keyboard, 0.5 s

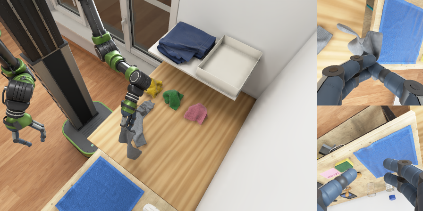R -485 840 318, 24 91 -34, 86 -4 51, 37, tips 0 -27 146, 12 27 146, -12 27 146. L -104 882 411, -12 91 -40, -48 -41 -78, 0, tips 0 6 144, 12 -1 146, -12 -4 146. Base. Camera 1241, 4 85 52, 100 -5 0

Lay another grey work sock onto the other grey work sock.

L> d11 f26 w45 i1
